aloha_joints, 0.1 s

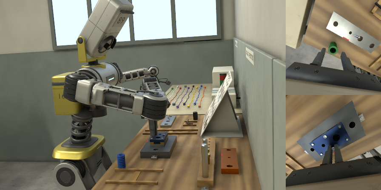R joints 76 10 -86 118 -102 98 127, 275 26 74, 0 0 -100, -34 -94 0, 9. L joints 114 124 -107 113 -101 98 4, 192 550 80, 0 0 -100, 26 -97 0, 50. Torso joints 414. Base. Camera 564 -1435 485, -21 96 -16, 98 21 -7
[1.994, 2.166, -1.862, 1.965, -1.762, 1.718, 0.078, 0.45, 1.324, 0.170, -1.497, 2.059, -1.777, 1.714, 2.213, 0.08, 0.414, 0.000, 0.000, 0.000]

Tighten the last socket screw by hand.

[1.994, 2.167, -1.863, 1.965, -1.762, 1.717, 0.077, 0.45, 1.288, 0.164, -1.464, 2.060, -1.803, 1.754, 2.719, 0.00, 0.414, 0.000, 0.000, 0.000]
